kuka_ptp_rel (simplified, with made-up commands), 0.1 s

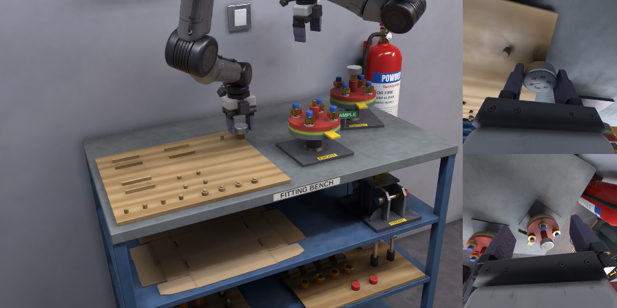R joints 8 22 -22 112 15 -108 0, 417 -243 292, 10 -13 -99, 43 -89 16, 94. L joints 10 12 -54 74 16 -71 44, 325 73 51, 0 0 -100, -7 -100 0, 50. Torso joints 714. Base. Camera -942 685 609, 83 -37 -42, -44 -90 -6

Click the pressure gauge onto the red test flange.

L: PTP_REL {A1 -0.11, A2 0.31, A3 0.08, A4 1.14, A5 0.03, A6 -0.82, A7 0.16}
L: GRIP(34.8)
